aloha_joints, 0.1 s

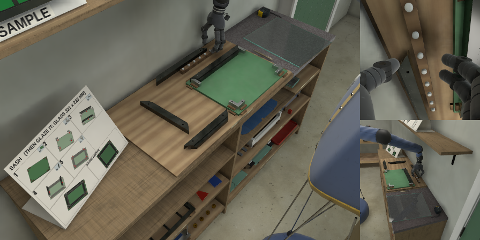R joints 94 54 -118 74 -57 17 -41, 862 -547 75, 8 19 -98, -91 42 0, 71, tips 0 -47 176, 15 46 178, -15 46 178. Torso joints 829. Base. Camera 162 823 1124, 37 -58 -73, -84 -54 0
[1.644, 0.936, -2.067, 1.292, -1.003, 0.294, -0.721, 0.46, 0.000, -0.047, 0.176, 0.015, 0.046, 0.178, -0.015, 0.046, 0.178, 0.829, 0.000, 0.000, 0.000]

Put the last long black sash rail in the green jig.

[1.624, 0.930, -2.065, 1.280, -0.987, 0.291, -0.724, 0.46, 0.000, -0.048, 0.176, 0.015, 0.046, 0.178, -0.015, 0.046, 0.178, 0.829, 0.000, 0.000, 0.000]
